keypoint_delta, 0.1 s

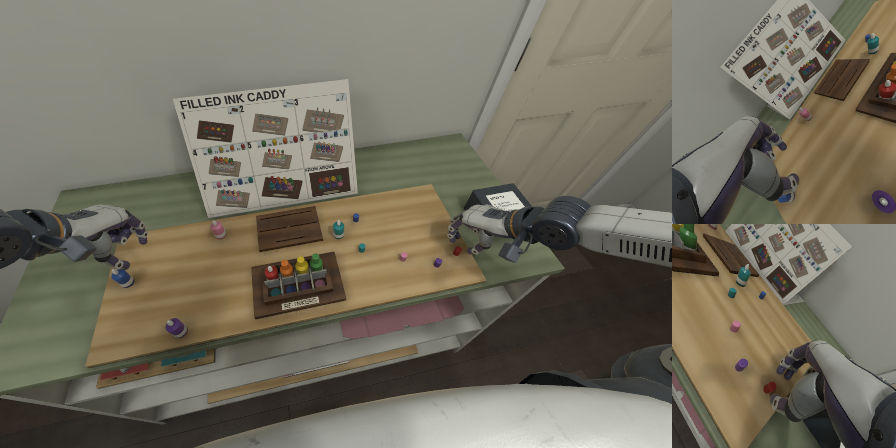R 300 594 394, -4 100 5, -60 -6 79, 30, tips 15 25 124, 24 69 125, 6 69 125, -10 41 66, -21 39 59. L -383 484 303, 0 100 0, -22 0 -98, 24, tips 15 -19 124, 15 -74 126, 6 -43 74, -10 -40 66, -22 -40 59. Base. Camera 1448, 0 80 60, 100 0 0

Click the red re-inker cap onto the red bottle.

R498506499497500504503500496t500500500i500500500m500500500r500500500l500500499 L500500500499500496501500505t500500500i500500500m500500500r500500500l500500500
